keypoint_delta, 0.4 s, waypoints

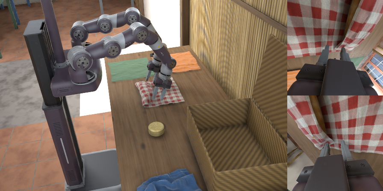R 11 974 1475, -34 93 -15, 92 36 14, 38. L -28 976 1696, -38 93 -1, -91 -37 -15, 38. Base. Camera 1011, -4 54 84, 100 8 0

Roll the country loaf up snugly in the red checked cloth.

R526488499514512510527504512 L524488505516513499533505501 B500500500
